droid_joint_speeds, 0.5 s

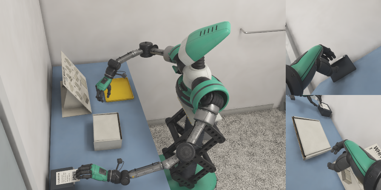R joints 74 56 -68 103 74 -60 10, 539 -163 1014, 1 0 -100, 81 59 1, 40, tips 15 19 124, 23 73 125, 6 74 125, -10 40 66, -21 39 60. L joints 42 35 -42 50 30 27 21, 722 319 927, 86 -19 -47, -46 10 -88, 31, tips 15 -24 124, 21 -70 125, 4 -70 126, -13 -71 122, -27 -73 109. Torso joints 302. Base. Camera 659 1248 2150, -20 -76 -62, -97 23 3

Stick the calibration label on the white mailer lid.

[0.00, 0.00, 0.00, 0.00, 0.00, 0.00, 0.00, 0.59, 0.000, 0.000, 0.000, 0.000, 0.000, 0.000, 0.000, 0.000, 0.000, 0.000, 0.000, 0.000, 0.000, 0.000, 0.000, 0.05, -0.03, -0.03, -0.08, -0.02, 0.02, 0.04, 0.76, 0.000, -0.010, 0.000, 0.000, 0.007, 0.000, 0.000, 0.010, -0.001, 0.000, 0.012, 0.000, 0.000, 0.010, 0.000, 0.000, 0.000, 0.000, 0.000]
